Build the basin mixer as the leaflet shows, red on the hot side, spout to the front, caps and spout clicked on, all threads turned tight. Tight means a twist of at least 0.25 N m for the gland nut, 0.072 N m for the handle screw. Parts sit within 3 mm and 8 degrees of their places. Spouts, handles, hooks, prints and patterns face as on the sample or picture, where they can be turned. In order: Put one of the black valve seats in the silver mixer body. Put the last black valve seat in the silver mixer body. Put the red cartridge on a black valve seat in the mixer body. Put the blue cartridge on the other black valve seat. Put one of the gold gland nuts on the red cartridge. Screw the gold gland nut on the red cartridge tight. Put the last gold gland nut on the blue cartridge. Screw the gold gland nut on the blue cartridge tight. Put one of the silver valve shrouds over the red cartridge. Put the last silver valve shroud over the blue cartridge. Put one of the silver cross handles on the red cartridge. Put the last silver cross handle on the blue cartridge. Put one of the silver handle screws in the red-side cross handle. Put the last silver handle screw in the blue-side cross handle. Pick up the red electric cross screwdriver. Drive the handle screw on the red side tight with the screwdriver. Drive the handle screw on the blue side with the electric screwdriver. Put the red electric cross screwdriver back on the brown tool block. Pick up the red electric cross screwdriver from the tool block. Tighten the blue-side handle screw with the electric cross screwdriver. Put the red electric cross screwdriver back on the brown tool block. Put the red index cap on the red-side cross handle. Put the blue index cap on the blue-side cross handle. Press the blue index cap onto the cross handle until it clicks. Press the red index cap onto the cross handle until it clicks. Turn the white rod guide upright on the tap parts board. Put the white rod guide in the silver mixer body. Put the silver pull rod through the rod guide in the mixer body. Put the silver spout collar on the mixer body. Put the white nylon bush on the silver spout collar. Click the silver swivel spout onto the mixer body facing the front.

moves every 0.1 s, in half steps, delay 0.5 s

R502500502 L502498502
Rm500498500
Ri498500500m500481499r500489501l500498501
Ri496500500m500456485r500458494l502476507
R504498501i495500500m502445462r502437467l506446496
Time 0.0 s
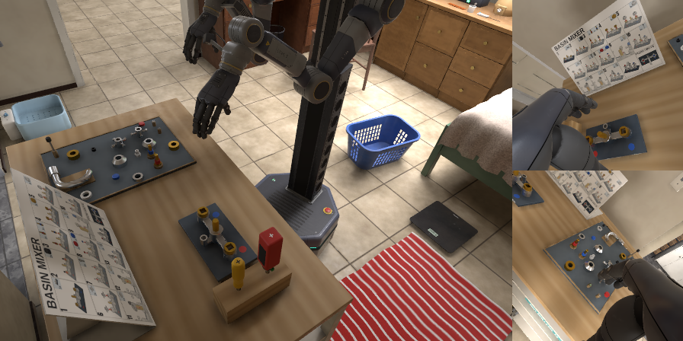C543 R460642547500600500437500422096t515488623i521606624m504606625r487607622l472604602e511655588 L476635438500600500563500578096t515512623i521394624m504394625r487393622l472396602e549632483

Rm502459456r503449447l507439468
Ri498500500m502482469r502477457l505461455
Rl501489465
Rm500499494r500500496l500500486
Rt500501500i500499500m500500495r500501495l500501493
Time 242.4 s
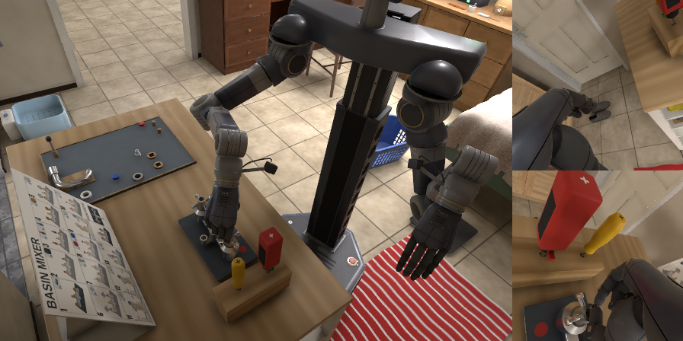C543 R489682381500600501485501401000t518536607i519554608m506543569r491541561l479540555e469655478 L596670362500600500564500577096t515512623i521394624m504394625r487393622l472396602e633686410

R501502504
R500506502
R500512502
R500514502
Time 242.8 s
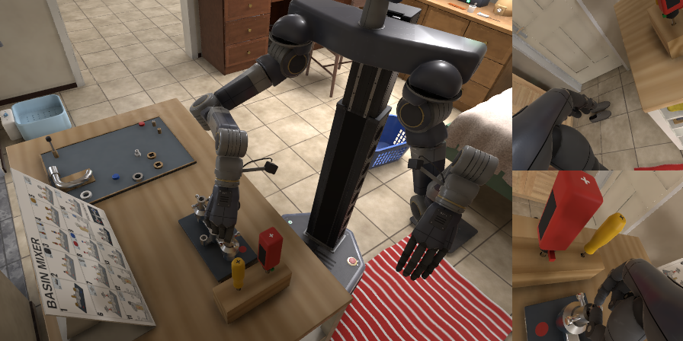C543 R489682381500600501485501401000t518536606i519554608m506543569r491541561l479540555e469655478 L596670361500600500564500577096t515512623i521394624m504394625r487393622l472396602e633686410

R500512502
hold
R501504504
hold
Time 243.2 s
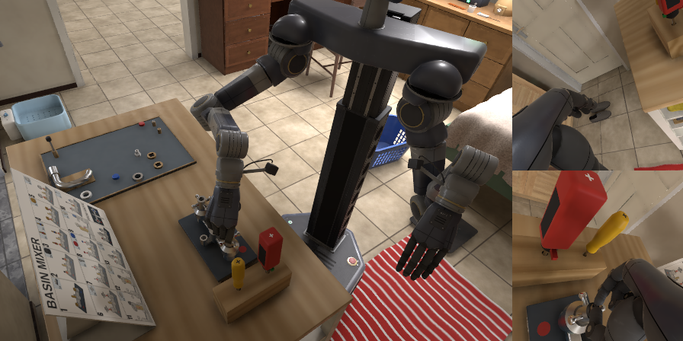C543 R490684381500600501485501401000t518536606i519554608m506543569r491541561l479540555e470656478 L596670362500600500564500577096t515512623i521394624m504394625r487393622l472396602e633686410

hold
R502496502
R502488502
R500482502
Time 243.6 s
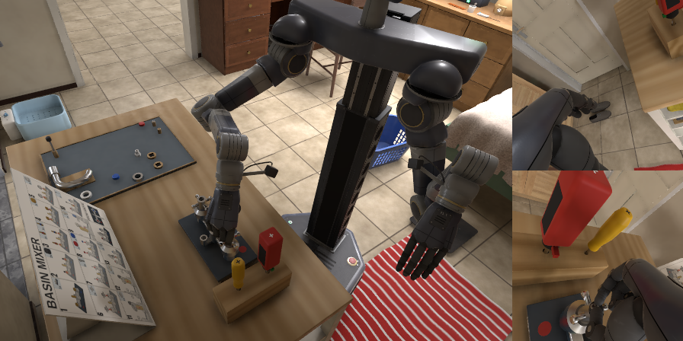C543 R489685381500600500485500401000t518536606i519554608m506543569r491541561l479540555e470657479 L596670362500600500564500577096t515512623i521394624m504394625r487393622l472396602e633686410

R500482502
R501488504
hold
hold
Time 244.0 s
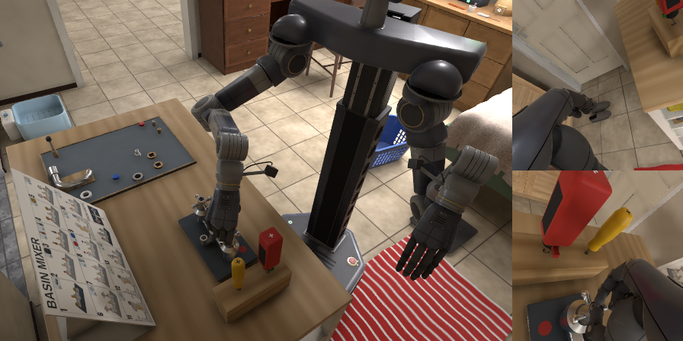C543 R490685381500600501485501401000t518536606i519554608m506543569r491541561l479540555e470657478 L596670361500600500564500577096t515512623i521394624m504394625r487393622l472396602e633686410

hold
hold
R498500502
R498506502
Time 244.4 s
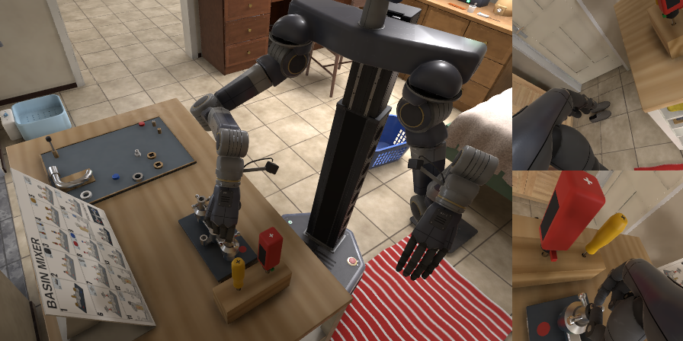C543 R490682382500600501485501401000t518536606i519554608m506543569r491541561l479540555e469656478 L596670362500600500564500577096t515512623i521394624m504394625r487393622l472396602e633686410

R500512502500500498500
R500516502
R500514502
R500508502
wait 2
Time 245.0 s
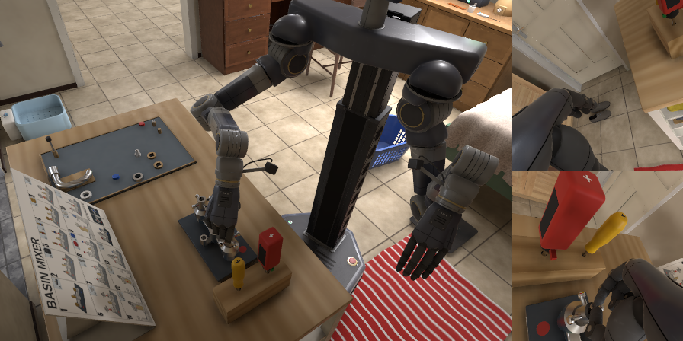C543 R489684381501600500485501401000t518536606i519554608m506543569r491541561l479540555e470656478 L596670362500600500564500577096t515512623i521394624m504394625r487393622l472396602e633686410

R500494502
R500488502
R500482502
R503482503t499502500e493486495
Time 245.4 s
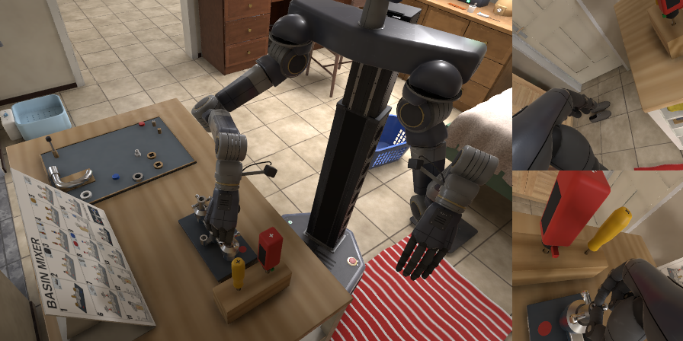C543 R489685381501600500485500401000t518536606i519554608m506543569r491541561l479540555e470657479 L596670362500600500564500577096t515512623i521394624m504394625r487393622l472396602e633686410

R503488503t499501500i500499499
R500494502
Ri500498500
hold
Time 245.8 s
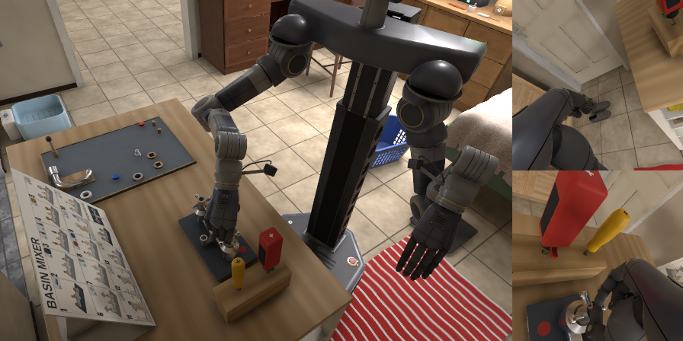C543 R489683381501600500485501401000t518538605i519552607m506543569r491541561l479540555e470657478 L596670361500600500564500577096t515512623i521394624m504394625r487393622l472396602e633686410

hold
R502502502500500502500t500501500i500498499
R504504501t500502500
hold
